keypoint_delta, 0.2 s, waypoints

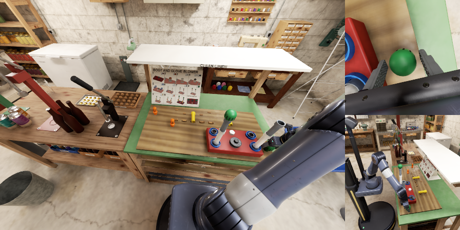R 590 649 340, 3 97 26, 99 0 -12, 66. Base. Camera 703, 0 73 68, 100 0 0

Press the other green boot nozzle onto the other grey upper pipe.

R500503501501501500501501500 B500500500
